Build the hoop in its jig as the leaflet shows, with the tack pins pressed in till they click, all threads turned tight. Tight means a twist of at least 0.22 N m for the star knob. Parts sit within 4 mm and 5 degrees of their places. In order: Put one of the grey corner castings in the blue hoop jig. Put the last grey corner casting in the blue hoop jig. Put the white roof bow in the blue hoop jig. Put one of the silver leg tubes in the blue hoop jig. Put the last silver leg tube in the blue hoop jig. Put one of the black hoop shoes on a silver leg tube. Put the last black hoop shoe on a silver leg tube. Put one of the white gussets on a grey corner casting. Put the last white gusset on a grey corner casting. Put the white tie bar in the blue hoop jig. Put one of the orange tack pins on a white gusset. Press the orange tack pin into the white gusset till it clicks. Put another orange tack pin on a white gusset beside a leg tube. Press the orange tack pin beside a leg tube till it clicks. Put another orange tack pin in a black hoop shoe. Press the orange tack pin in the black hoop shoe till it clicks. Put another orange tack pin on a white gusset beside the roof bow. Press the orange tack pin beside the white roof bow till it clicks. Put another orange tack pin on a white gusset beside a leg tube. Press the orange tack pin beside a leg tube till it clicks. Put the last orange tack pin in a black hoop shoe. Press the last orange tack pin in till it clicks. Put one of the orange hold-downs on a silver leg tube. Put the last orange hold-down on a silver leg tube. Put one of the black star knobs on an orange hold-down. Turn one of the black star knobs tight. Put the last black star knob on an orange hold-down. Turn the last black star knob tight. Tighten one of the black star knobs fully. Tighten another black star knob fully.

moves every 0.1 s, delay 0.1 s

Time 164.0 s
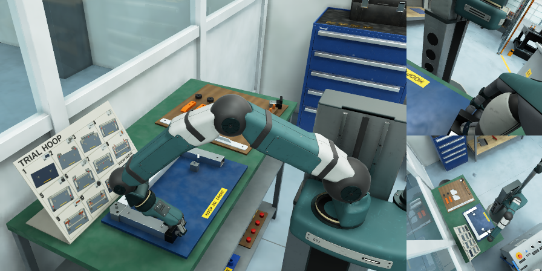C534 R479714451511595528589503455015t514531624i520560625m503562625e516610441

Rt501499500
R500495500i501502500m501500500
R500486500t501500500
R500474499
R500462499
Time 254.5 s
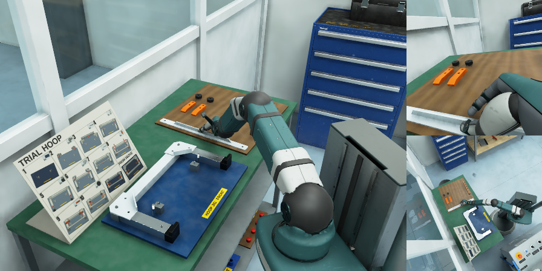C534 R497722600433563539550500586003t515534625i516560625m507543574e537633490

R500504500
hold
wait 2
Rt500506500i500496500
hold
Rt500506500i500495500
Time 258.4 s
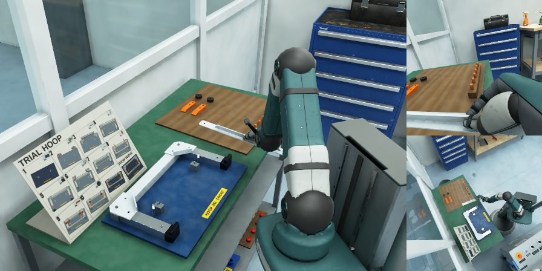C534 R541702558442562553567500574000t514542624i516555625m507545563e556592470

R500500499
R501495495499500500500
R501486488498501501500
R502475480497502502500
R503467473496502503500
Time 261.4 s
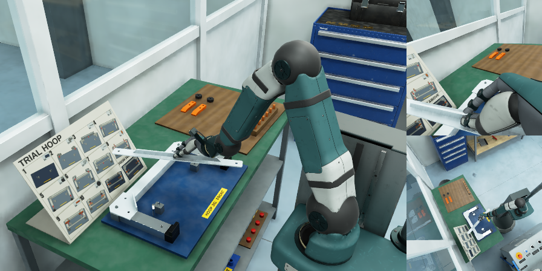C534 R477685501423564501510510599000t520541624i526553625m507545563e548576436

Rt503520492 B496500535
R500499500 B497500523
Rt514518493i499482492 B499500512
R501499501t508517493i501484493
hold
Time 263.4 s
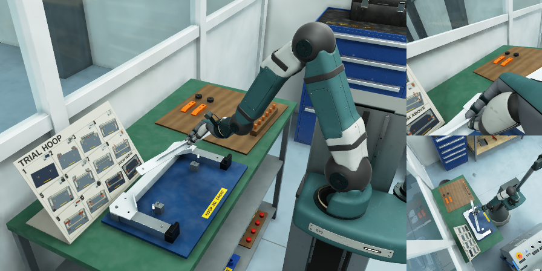C534 R489685531423564493498510600000t507544622i517552625m507545563e569576478

B426500499
B425500499
B425500499
B425500500
B425500500
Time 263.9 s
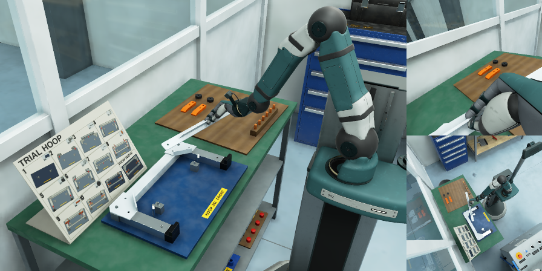C534 R504685562423564493498510600000t507544622i517552625m507545563e583576506

B427500500
B430500500
B433500500
B436500500
B441500499
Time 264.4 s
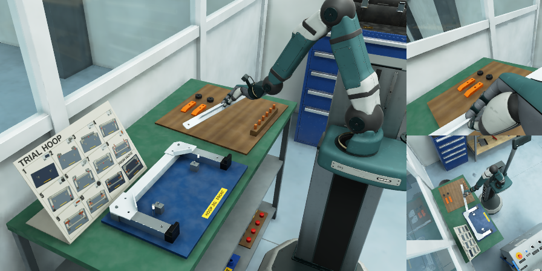C534 R522685599423564493498510600000t507544622i517552625m507545563e602576546

B446500499
B452500500
B458500500
B464500500
B471500500
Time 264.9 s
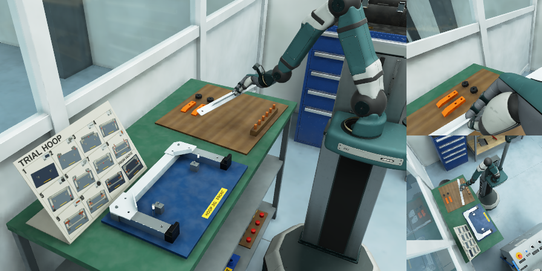C534 R534685623423564493499510600000t507544622i517552625m507545563e613576568

Rt511516494i503483492 B478500500
B486500500
B493500500
hold
hold
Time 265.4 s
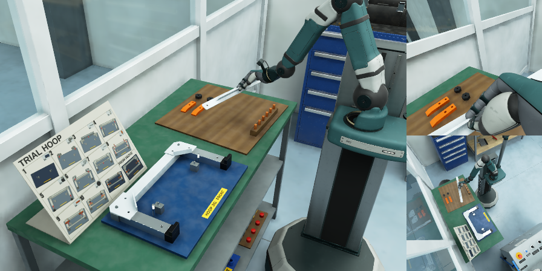C534 R537685630423564493498510600000t507544623i517552625m507545563e616576574

hold
hold
R488501489500497500500
R475504477500493500500
R463506464500489500500
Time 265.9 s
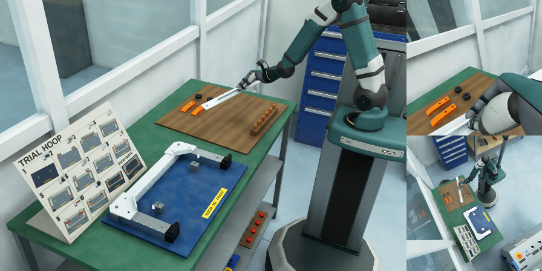C534 R534685627423564490495510599000t507544623i517552625m507545563e613577574

R457507456500487500500
R456507449500486501500
R457507446500486501500
R460507444500486501500
R462507442499486500500
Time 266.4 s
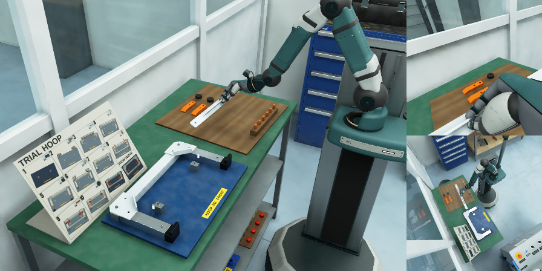C534 R514689603428564473473509596000t507544623i517552625m507545563e602581568

R466507439499486500500
R469507437500486501500
R472506436500487501500
R475507434499487501500
R478506433499487501500
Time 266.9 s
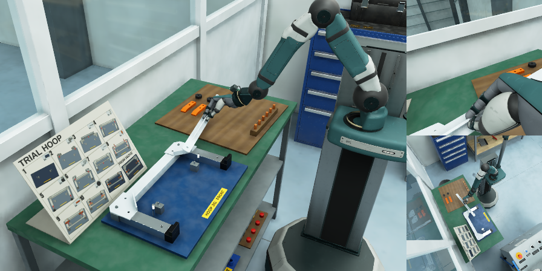C534 R498693571436563457451510587000t507544623i517552625m507545563e593586559

R481507432500487500500
R484506432500487500500
R488507431500487500500
R492506430500487500500
R494506430499487501500
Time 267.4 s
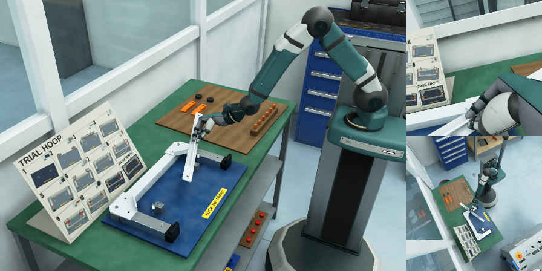C534 R491697540446563444434510575000t507544623i517552625m507545563e587589549

R497506430499488501500
R500508432499488500500
R503514443500490500500
R504521457500492500500
R503523475
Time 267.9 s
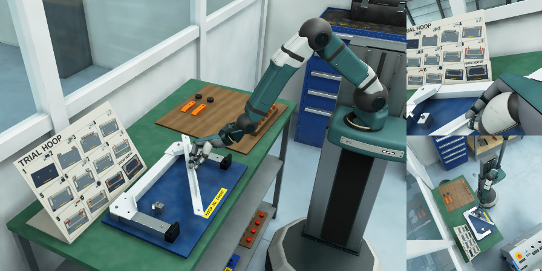C534 R491703504460563433419510558000t507544623i517552625m507545563e582596534

R502522488
R501513497
R500505499500500500500
hold
hold
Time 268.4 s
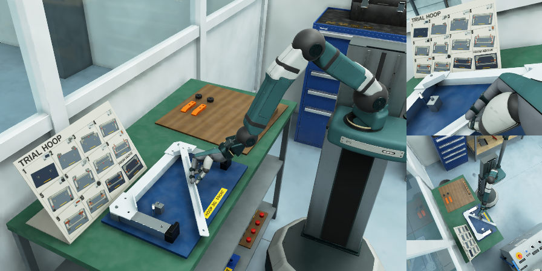C534 R491710500462563432418510556000t506544622i517551624m506544562e579601532

R501495497
R501490497
R501484497
R501479498
R501473500
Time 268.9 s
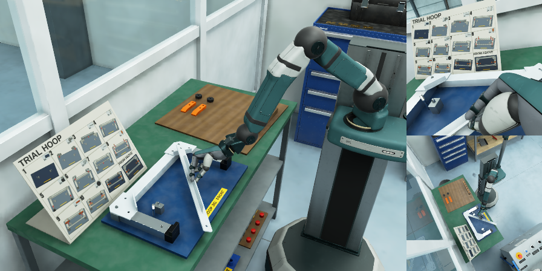C534 R492706500462563432418510556000t506544622i517550624m507545563e582597533

R501469504499501500500t511517494i503486493
R503474515499503498500
R505483526500505497500
R506492532500506496500
R507497534500507495500
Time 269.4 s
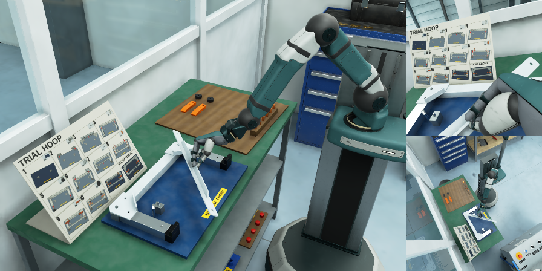C534 R493694508460564434421513560000t505545622i517548623m507545563e590588538

R508499534499507495500
R509499534499507496500i501493497
R510500534499507496500
R510500534500507495500
R511501534500507495500
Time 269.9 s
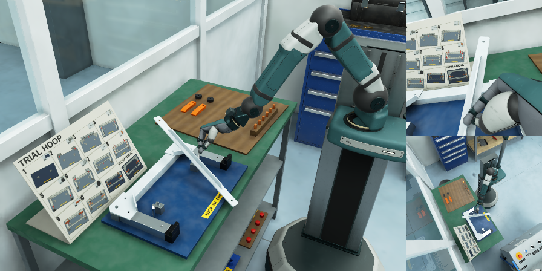C534 R497694523457566438430519569000t508552620i519539619m507545563e593585543

R513500534499507495500
R514500534499508495500
R514500534499508495500
R515500533499508495500
R516500532499508495500t508506498i500501500m500500499
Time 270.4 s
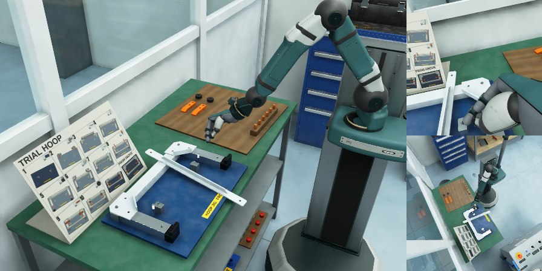C534 R504694542455569443443527578000t508552620i519539620m507545563e598581550

R517500532499508495500t506499501i499507503m500501498
R518500532499508495500t505494503i499511505m500500499
R519500531499508495500i500510505m500499502
R520500531498508495500m500498504
R520500530498509495500t505495502m500498504
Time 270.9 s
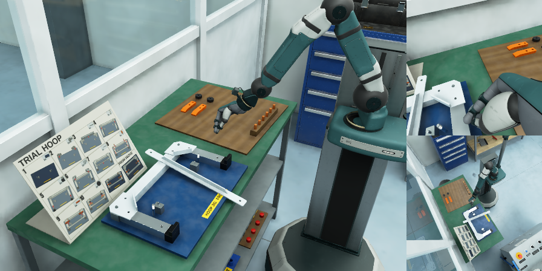C534 R512694557453571447456533584000t508551621i519543621m507546562e603578554

R521500529498509495500i500508504m500499504
R522500529498508495500t504495502i501508504
R523500528498508495500i501507503
R521500524498508496500t503497501i501505502
R516500519499506497500m500500501
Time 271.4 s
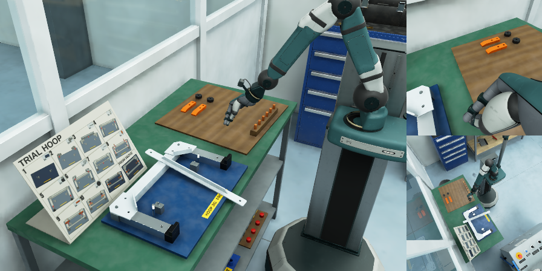C534 R522695572452573452472539588000t509550621i520545624m507544567e609576558

R512500513499504498500i501505502
R509500510499503498500
R505500506
Rt502497501
Ri501504502
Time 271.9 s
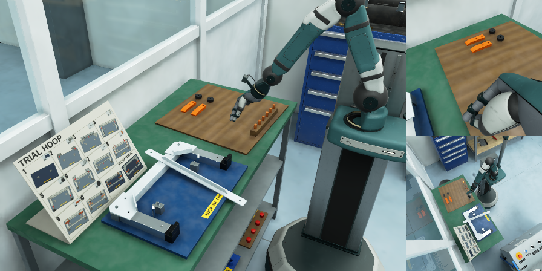C534 R528694578451574454480542589000t509549620i521546624m507544568e612574560

hold
Rt500497501i501505502
Rt500493502i500512503m500499504
Rt500479505i500526505m499501524
Rt501459504i502537502m498520546
Rt502456502i502547497m497555551
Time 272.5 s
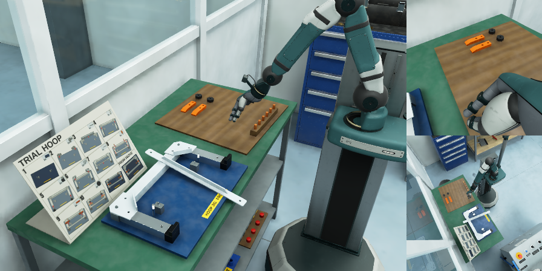C534 R528695578451574454480542589002t509537624i521564629m506542582e612574560

Rt504458497m499555534
Rm500539512
Ri499508497m500517500
Rt501495499m500510500
Rt501498500m500507500
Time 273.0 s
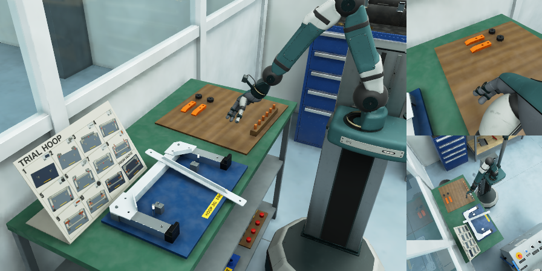C534 R528695578451574454480542589096t513489623i523604625m504601625e612574560

R496500496501497500500t501518502i499489501m500488500
R490501488504490499500t501518501m500489499
R482503478507483499500t501515501i499491500m500489500
R476504468509477499500t501511500i500493499m500488500
R473504462511474498500t500513500i500492499m500488500
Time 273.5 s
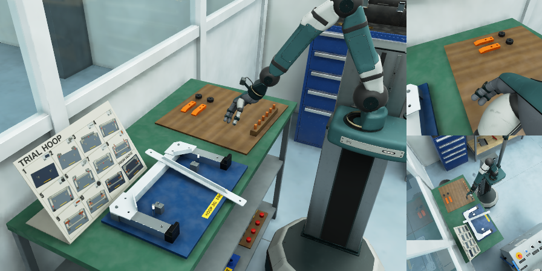C534 R525695574458577453469537588074t515504624i521592626m504594625e610575559

R474504459511473499500t500512500i500491499m500488500
R475504457511473500500t500511500i500489500m500488500
R476504455511473500500t500509500i500488500m500488500
R478504453511473500500t500509500i500488500m500488500
R480504452511473501500t500509500i500488500m500488500
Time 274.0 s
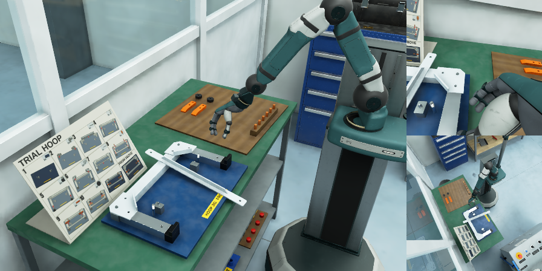C534 R512698551484588456428520566038t515521624i521576625m504573625e599581552

R482504451511473501500t500509500i500488500m500489500
R484504449511473502500t500508500i500490500m500494500
R486505448511473502500t500504500i500494500m500496500
R488504447511473503500t500501500i500499500m500499500
R490504446511473503500t501504499i500496499m500497499
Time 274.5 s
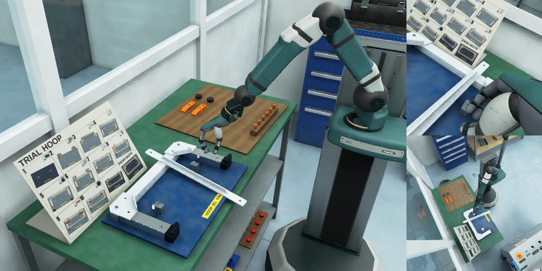C534 R504701527500596472404508527015t515532625i521561626m504561626e592585542

R493505445511473503500t500500499i500499500m500499500
R495505444511473504500t500501500
R497505443511473504500
R499504448510476504500
R500503456508480504500
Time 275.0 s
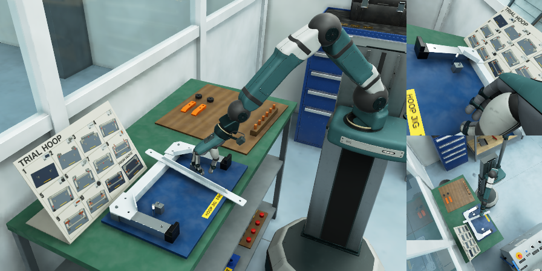C534 R502703503503600491401502484013t515533624i521560626m504560626e589590533

R501502470505487503500
R502501485502494502500
hold
R501500498
hold
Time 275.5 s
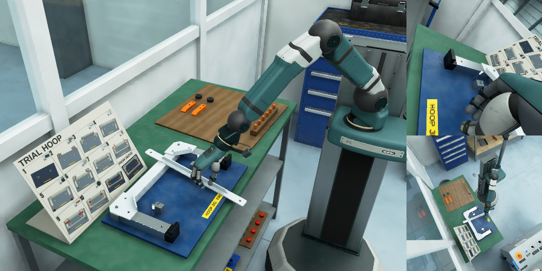C534 R502704490499600500407500464012t515533624i521560626m504560626e588592527

hold
hold
hold
R500500499
hold
hold
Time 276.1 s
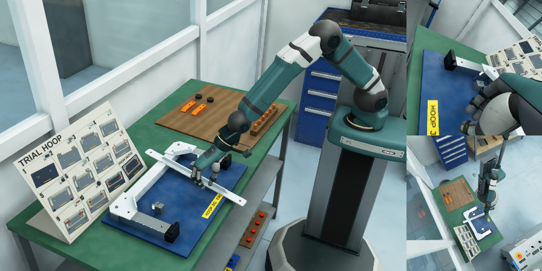C534 R502705490500600500407499464012t515533624i521560626m504560626e588592527

hold
B496500500
B484500500
B468500500
R501498503500500500500 B454500500
B449500500
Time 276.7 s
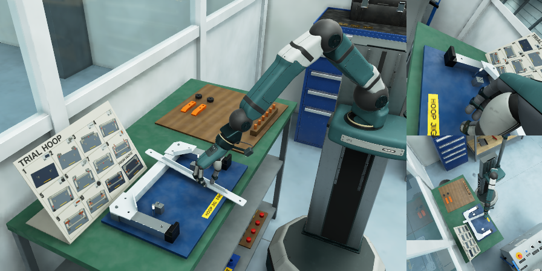C534 R506705498500600500407500464012t515533624i521560626m504560626e593592538

B451500499
B460500499
B475500500
hold
hold
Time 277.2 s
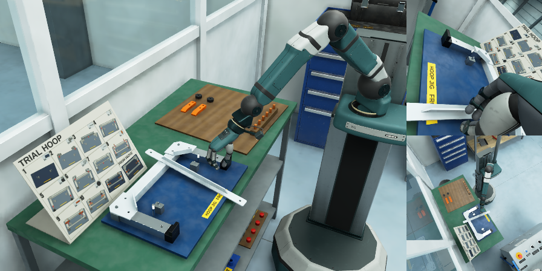C534 R515704516500600499407499464012t515533624i521560626m504560626e601592553

hold
hold
hold
hold
R500506499
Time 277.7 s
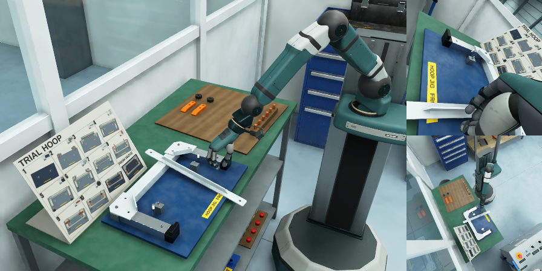C534 R514704515500600500407500464012t515533624i521560626m504560626e601592553

R501512500
R501518500
R501521499
R502523499
R502523499500499500500
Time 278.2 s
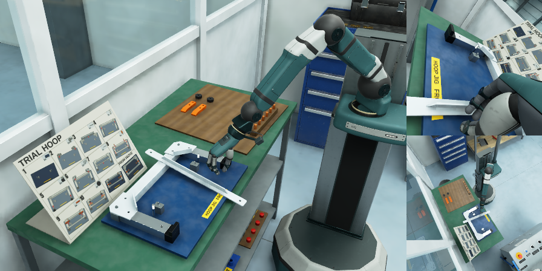C534 R514711515500600500407500464012t515533624i521560626m504560626e598596551

R501519500
R500513500500500500500
R498506497500500500500
R496502494500499500500
R494501491
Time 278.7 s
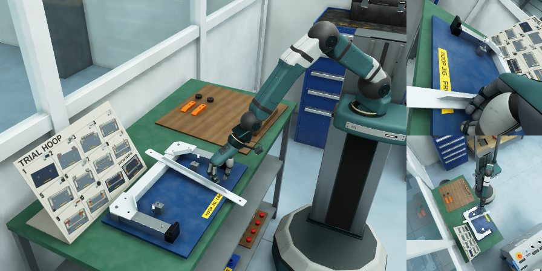C534 R514720514500600500407500463012t515533624i521560626m504560626e594601549

R492500489500499500500
R492500488500499500500
R492500488500498500500
R491500488
R491500488500499500500m500501500
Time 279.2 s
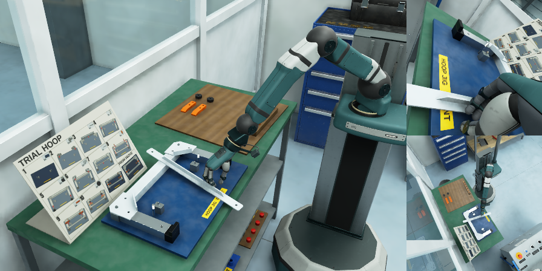C534 R511720509500600500408500461012t515533624i521560625m504560626e593604547

R491499488500499500500
R490499488
R490499489500499500500m500501500
R490500490
R492500492500499501500
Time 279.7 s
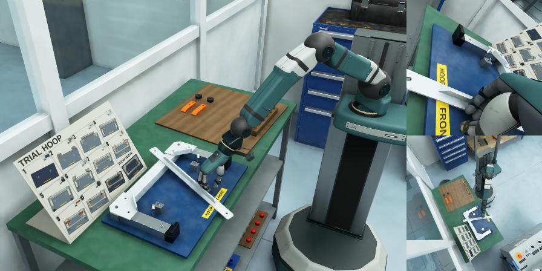C534 R506719503501600500409501459012t515533624i521560626m504560625e590609544

R494500493
R496500495
R497499497500500500500
R499497499
R501494501
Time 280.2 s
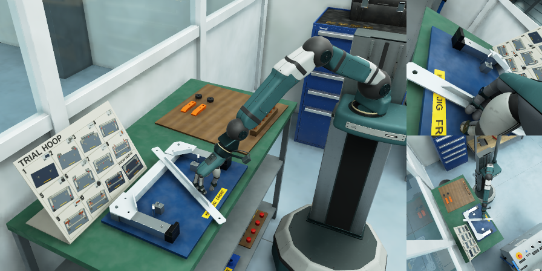C534 R503719500500600500409500459012t515533624i521560626m504560625e590610544

R502489501
R501485501
R501483500
R500483500
R500489500
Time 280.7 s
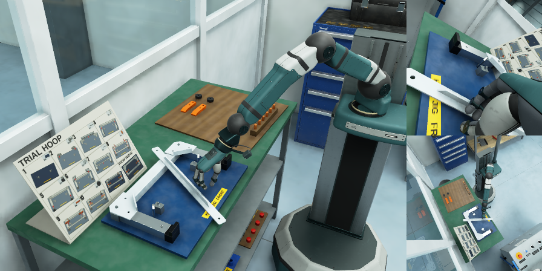C534 R503713500500600500409500459013t515533624i521560626m504561625e592607545

hold
hold
hold
R499494500
R497487501501499501500
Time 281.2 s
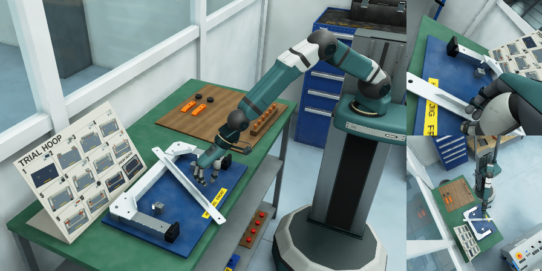C534 R503710500500600500409500459013t515533624i521560626m504561625e593605545

R489486505503496503500
R481489510506493505500
R473494514508491507500
R470498516509490507500
R471501516508491507500
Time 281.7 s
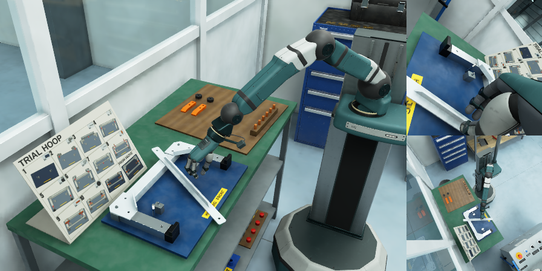C534 R494705505491599508414497449013t515533624i521560626m504561625e591606547

R476503514507492507500
R483506511505495505500
R490508507503497503500
R495507503
hold
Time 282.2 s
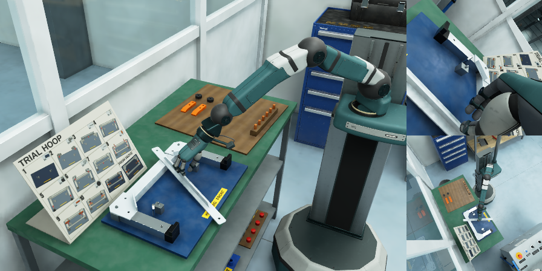C534 R484708510482597517420495440013t515533624i521560626m504561625e586613548

hold
hold
hold
R501507500
R501515500
R501519500
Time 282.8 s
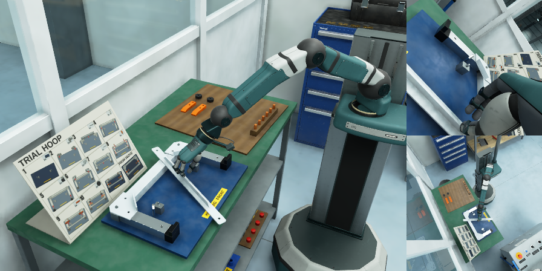C534 R484710511482597516420495440013t515533624i521560626m504561625e586614548

R500517500
R500512500
R500508500
R500504500
hold
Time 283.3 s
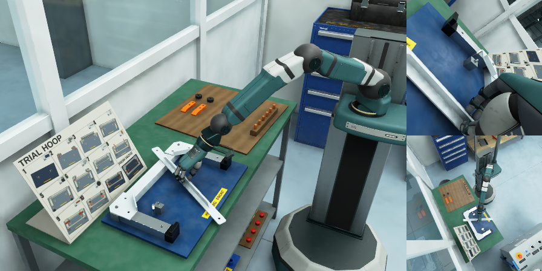C534 R484717511482597516420495440013t515533624i521560626m504561625e584618547

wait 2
Rt500505500i500495500m500495500
hold
Rt500505500i500494500m500495500
Rt500505500i500494500m500495500
Rt500505500i500497500m500495500
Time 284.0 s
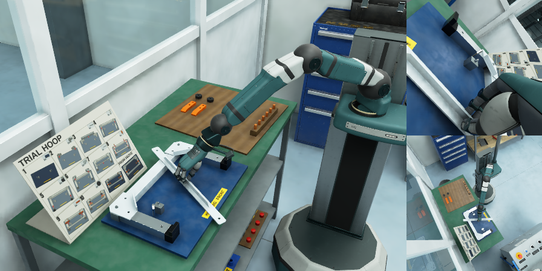C534 R484717511482597516420495440003t515538625i521555626m504556626e584618547

Rt500501499i500497499m500499499
Rt501513495i499491496m500497497
Rt503524489i498483492m500493495
Rt504531484i498479489m501490495
hold
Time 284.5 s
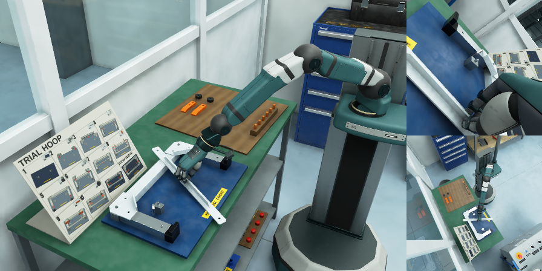C534 R484717511482597516420495440000t515539624i521553626m504554625e584618547

hold
Rt504529485
hold
hold
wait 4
R500490500
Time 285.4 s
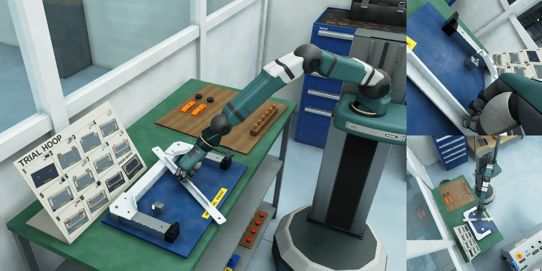C534 R484717511482597516420495440000t515540624i520553625m505554625e584618547

R500478501
R500464501
R500457505
R501460524500503500500
R502470546500507499500
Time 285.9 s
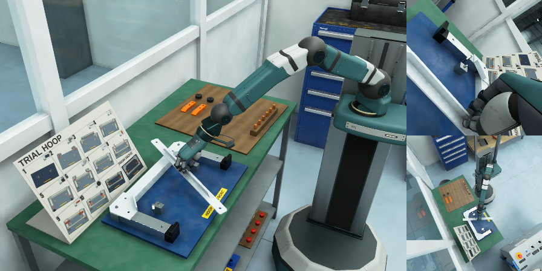C534 R484702512481597517420495440000t515541624i520553625m505554625e588608551

R504484561499510499500
R506495566499511499500
R509501568499512499500
R512501568499512499500
R516501569500512498500
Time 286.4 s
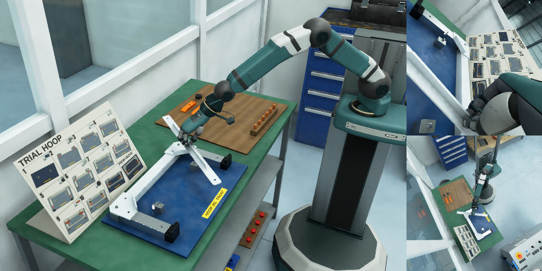C534 R487697544486597518410495457000t515541624i520553625m505554625e592598564

R518501568500512498500
R521501567499512499500
R524502566499512499500
R528502565499513499500
R530501564499513499500t504529486i499479490m499489495
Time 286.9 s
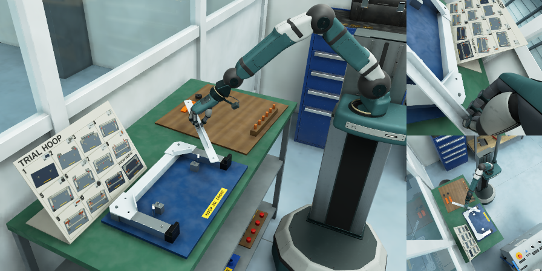C534 R496698574491598519403496475000t515541623i520553625m505554625e597592575

R533501562499513499500
R536502561500513499500
R539502559499513499500m502491495
R542501557499514499500
R546501555499514499500
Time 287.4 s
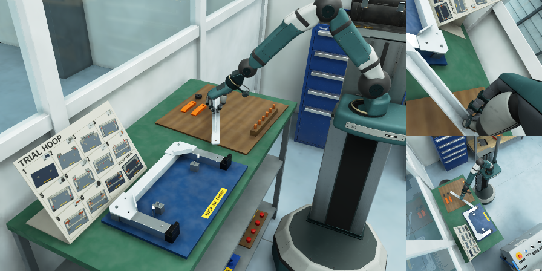C534 R515699608498598518400497501000t515540624i521553626m504553625e607585588

R548502552499514499500
R550502549499514499500m500489494
R553502547499515499500
R557502544499515499500
R557502540499515499500
